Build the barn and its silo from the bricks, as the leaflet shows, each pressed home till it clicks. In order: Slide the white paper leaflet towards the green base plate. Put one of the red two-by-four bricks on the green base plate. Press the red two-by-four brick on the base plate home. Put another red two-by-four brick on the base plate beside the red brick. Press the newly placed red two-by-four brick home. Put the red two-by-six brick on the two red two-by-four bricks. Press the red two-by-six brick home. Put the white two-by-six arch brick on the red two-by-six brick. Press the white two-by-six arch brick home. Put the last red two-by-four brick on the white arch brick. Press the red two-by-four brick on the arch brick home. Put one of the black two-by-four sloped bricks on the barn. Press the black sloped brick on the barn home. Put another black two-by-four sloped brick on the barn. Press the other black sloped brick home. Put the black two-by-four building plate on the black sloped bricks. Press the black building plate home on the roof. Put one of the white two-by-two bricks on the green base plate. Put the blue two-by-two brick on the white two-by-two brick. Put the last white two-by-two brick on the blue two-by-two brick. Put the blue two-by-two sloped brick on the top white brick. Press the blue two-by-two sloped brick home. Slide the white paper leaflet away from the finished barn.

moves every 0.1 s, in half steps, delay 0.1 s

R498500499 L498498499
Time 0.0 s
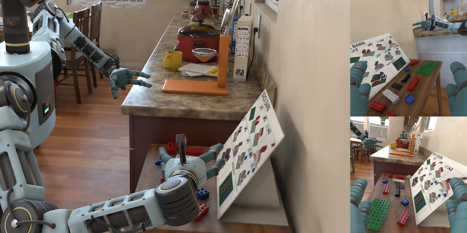C521 R510608473516507599598485485112t519434631i519566631m481566631r481434631e431628434 L464611624546507411412521457112t519566631i519434631m481434631r481566631e384556658

B504498500
B515491500
R501500498 L501500498 B529483500
B540477501
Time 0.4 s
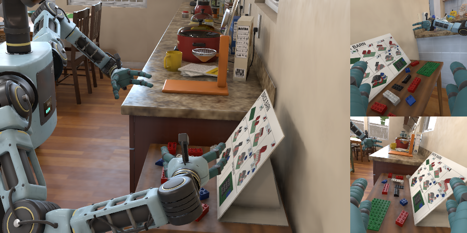C521 R515607471516507598598484486112t519434631i519566631m481566631r481434631e437628431 L468611622546506411413521456112t519566631i519434631m481434631r481566631e390556655

B546475501
B545475501
B537479500
L490498502 B524486500
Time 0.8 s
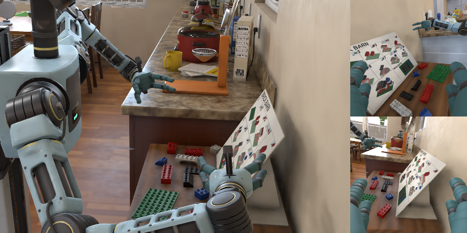C521 R536609460515507599598485486112t519434631i519566631m481566631r481434631e455628422 L489611611546507411412521456112t519566631i519434631m481434631r481566631e408556645

B510494500
hold
B498501500
B492504500
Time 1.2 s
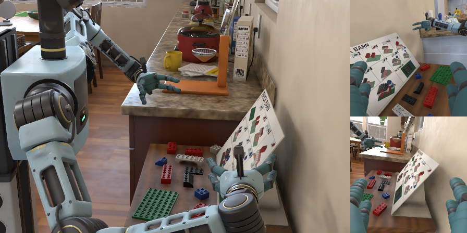C521 R536607460515507599598485486112t519434631i519566631m481566631r481434631e457628420 L490611611546507411413521456112t519566631i519434631m481434631r481566631e410556644

B490506500
hold
hold
hold
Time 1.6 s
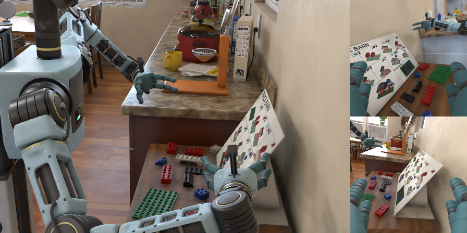C521 R534607462515507599598485486112t519434631i519566631m481566631r481434631e455628422 L487611612546507411413521456112t519566631i519434631m481434631r481566631e408556645

hold
hold
hold
hold
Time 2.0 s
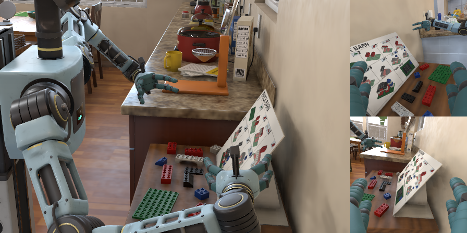C521 R535608461515507599598485486112t519434631i519566631m481566631r481434631e455628422 L488611612546507411413521456112t519566631i519434631m481434631r481566631e408556645

hold
hold
hold
hold
